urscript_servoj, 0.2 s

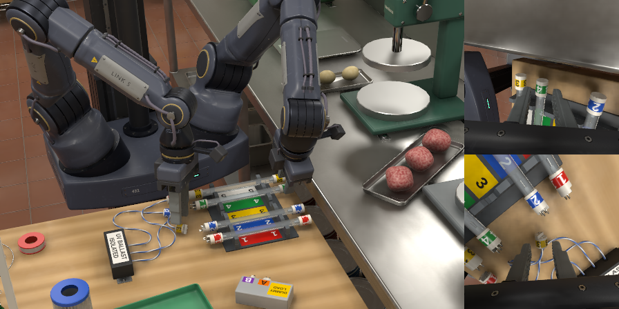R joints -21 35 12 104 -41 57 7, 436 -52 41, 14 -11 -99, 77 -62 17, 29. L joints -2 40 9 85 -22 87 -75, 434 185 51, -44 5 -90, 89 -10 -44, 29. Torso joints 451. Camera 1649 -396 949, -80 30 -52, 38 92 -4
servoj([-0.3645, 0.6129, 0.2143, 1.8178, -0.7210, 0.9884, 0.1213]) # right
rq_move(187) # right
servoj([-0.0303, 0.6981, 0.1490, 1.4757, -0.3762, 1.5243, -1.3060]) # left
rq_move(187) # left
set_torso([0.451])

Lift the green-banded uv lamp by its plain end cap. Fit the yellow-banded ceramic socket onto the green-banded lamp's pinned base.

servoj([-0.3576, 0.6498, 0.1936, 1.8306, -0.7487, 0.9378, 0.1399]) # right
servoj([-0.0158, 0.7021, 0.1430, 1.5381, -0.3855, 1.4563, -1.2976]) # left
